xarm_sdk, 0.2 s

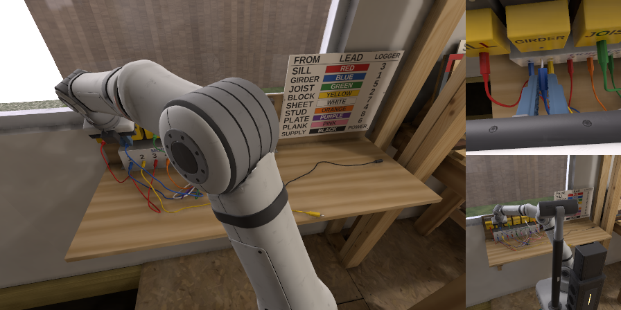R 569 377 161, 49 1 -87, 1 -100 0, 11. Base. Head -9 38. Camera 9 137 512, 78 -12 -61, -15 -99 0
arm.set_servo_cartesian([569.4, 377.2, 161.1, -179.9, -29.5, 0.7])
arm.set_gripper_position(83)
base.move(0.0, 0.0, 0.0)
head.move(-8.7, 37.8)

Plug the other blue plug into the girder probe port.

arm.set_servo_cartesian([570.5, 377.1, 160.8, -179.9, -29.4, 0.8])
arm.set_gripper_position(1)
